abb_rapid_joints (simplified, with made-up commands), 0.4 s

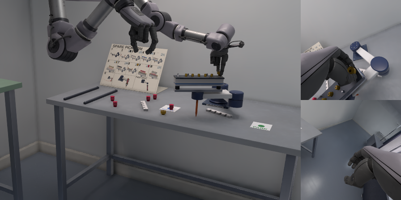R joints 13 16 128 15 -102 11, 480 -320 408, 1 0 -100, 100 -1 1, 32, tips 15 23 124, 23 71 125, 5 71 125, -11 40 66, -27 37 59. L joints 43 -6 39 -37 -100 118, 578 318 237, 0 0 -100, 41 -91 0, 19, tips 15 -30 124, 22 -63 125, 5 -65 125, -12 -43 55, -28 -40 51. Torso joints 634. Base. Camera 1003 -1310 564, -42 86 -28, 89 45 3
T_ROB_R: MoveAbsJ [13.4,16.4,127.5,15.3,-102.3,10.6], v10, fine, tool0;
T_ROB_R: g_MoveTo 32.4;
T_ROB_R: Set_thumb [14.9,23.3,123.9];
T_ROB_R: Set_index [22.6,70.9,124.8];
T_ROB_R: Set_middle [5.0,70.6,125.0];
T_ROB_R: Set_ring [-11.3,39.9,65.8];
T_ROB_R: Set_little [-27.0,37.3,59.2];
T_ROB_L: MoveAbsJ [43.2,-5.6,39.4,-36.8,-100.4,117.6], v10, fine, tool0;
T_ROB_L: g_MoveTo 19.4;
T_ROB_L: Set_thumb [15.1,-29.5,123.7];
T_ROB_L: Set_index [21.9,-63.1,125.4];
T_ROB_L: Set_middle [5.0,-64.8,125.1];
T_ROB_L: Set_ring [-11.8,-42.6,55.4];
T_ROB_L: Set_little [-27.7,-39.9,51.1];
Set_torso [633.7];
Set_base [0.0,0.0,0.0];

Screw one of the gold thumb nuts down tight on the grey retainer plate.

T_ROB_R: MoveAbsJ [13.4,16.5,127.6,15.4,-102.3,10.7], v10, fine, tool0;
T_ROB_R: g_MoveTo 32.5;
T_ROB_R: Set_thumb [14.9,22.8,123.9];
T_ROB_R: Set_index [22.8,70.1,124.8];
T_ROB_R: Set_middle [5.0,70.8,125.0];
T_ROB_R: Set_ring [-11.5,40.5,65.2];
T_ROB_R: Set_little [-27.1,37.5,59.1];
T_ROB_L: MoveAbsJ [34.1,-6.3,54.5,-41.7,-92.8,95.7], v200, fine, tool0;
T_ROB_L: g_MoveTo 4.5;
T_ROB_L: Set_thumb [17.4,-49.0,117.1];
T_ROB_L: Set_index [20.9,-54.6,122.2];
T_ROB_L: Set_middle [5.0,-54.1,120.5];
T_ROB_L: Set_ring [-11.6,-42.4,55.8];
T_ROB_L: Set_little [-27.3,-39.4,51.6];
Set_base [-0.1,-0.1,0.0];
